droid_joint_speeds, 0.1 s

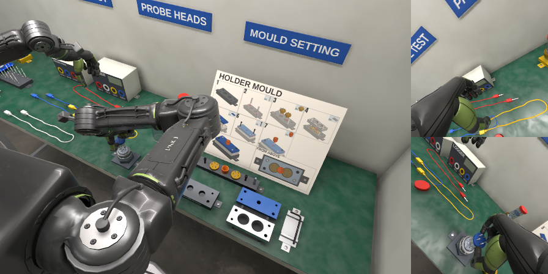R joints 85 7 -102 108 46 -88 104, 416 65 92, -2 -1 -100, 100 5 -2, 17, tips 16 25 106, 17 69 107, 6 45 64, -10 42 57, -22 41 52. L joints 83 52 -74 102 61 -76 49, 560 242 219, -1 -1 -100, -100 0 1, 53, tips 15 -13 124, 21 -81 126, 4 -81 125, -12 -82 122, -28 -84 109. Torso joints 422. Camera -38 -373 738, 65 20 -73, 31 -95 2

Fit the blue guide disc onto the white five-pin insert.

[-0.03, -0.01, -0.02, -0.02, -0.04, 0.02, 0.01, 0.98, 0.000, 0.000, 0.000, 0.000, 0.000, 0.000, 0.000, 0.000, 0.000, 0.000, 0.000, 0.000, 0.000, 0.000, 0.000, 0.00, 0.00, 0.00, 0.00, 0.00, 0.00, 0.00, 0.44, 0.000, 0.000, 0.000, 0.000, 0.000, 0.000, 0.000, 0.000, 0.000, 0.000, 0.000, 0.000, 0.000, 0.000, 0.000, 0.000]
